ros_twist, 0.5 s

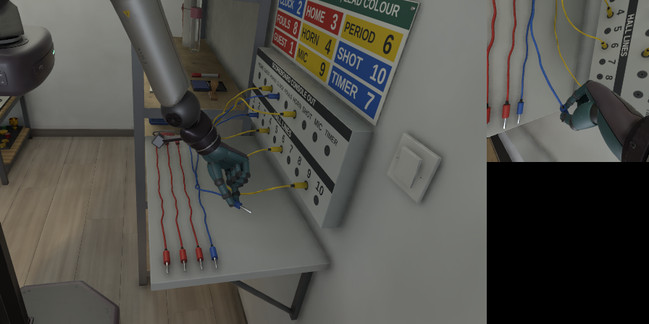R 544 -215 139, 25 -57 -78, 70 66 -27, 2, tips 15 36 124, 16 60 126, 7 45 62, -10 43 56, -22 42 51. Base. Camera 350 -807 607, 28 81 -51, 96 -25 13

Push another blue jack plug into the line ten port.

twist: {linear: {x: 0.090, y: -0.028, z: 0.027}, angular: {x: -0.11, y: 0.05, z: 0.71}}
gripper: {position: 0.000}
thumb: {thumb_x: 0.004, thumb_y: 0.028, thumb_z: -0.017}
index: {index_x: 0.005, index_y: -0.027, index_z: -0.016}
middle: {middle_x: 0.000, middle_y: 0.000, middle_z: 0.000}
ring: {ring_x: 0.000, ring_y: 0.000, ring_z: 0.000}
little: {little_x: 0.000, little_y: 0.000, little_z: 0.000}
cmd_vel: {linear: {x: 0.000, y: 0.000}, angular: {z: 0.000}}
